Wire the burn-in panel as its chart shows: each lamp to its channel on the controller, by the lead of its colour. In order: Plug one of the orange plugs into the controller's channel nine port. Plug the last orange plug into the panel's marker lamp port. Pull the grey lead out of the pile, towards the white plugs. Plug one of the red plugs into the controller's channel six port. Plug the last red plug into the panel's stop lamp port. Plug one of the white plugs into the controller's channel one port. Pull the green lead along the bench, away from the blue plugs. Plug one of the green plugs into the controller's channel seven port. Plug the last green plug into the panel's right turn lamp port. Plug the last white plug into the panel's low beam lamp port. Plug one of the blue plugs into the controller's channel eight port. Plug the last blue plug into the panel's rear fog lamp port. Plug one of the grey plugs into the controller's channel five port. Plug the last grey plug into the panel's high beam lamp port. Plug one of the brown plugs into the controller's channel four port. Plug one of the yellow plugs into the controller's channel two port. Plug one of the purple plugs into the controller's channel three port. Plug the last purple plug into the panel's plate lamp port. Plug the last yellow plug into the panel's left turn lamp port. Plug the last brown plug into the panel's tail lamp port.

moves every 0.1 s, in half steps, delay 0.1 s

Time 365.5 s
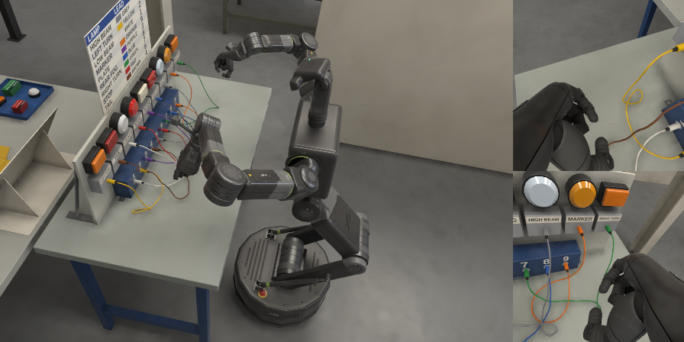C547 R479755624474594477435501576011t518529606i518566607m507544574r490540566l479539560e570733660 L449771497460584536516468593012t517472606i517434608m506457574r490460566l479461560e495713431

hold
hold
hold
hold
hold
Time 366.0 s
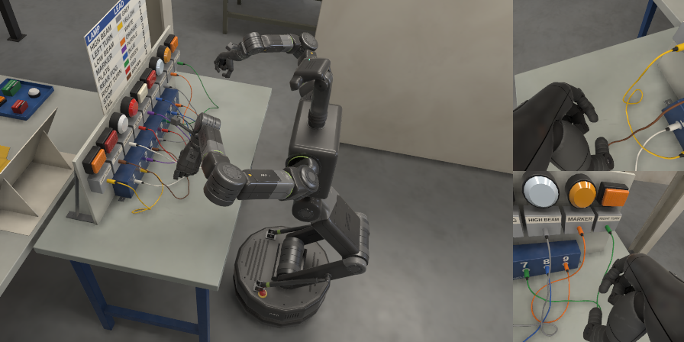C547 R479755624474594477435501576011t518529606i518566607m507544574r490540566l479539560e570733660 L449771497460584536516468593012t517472606i517434608m506457574r490460566l479461560e495713431

done
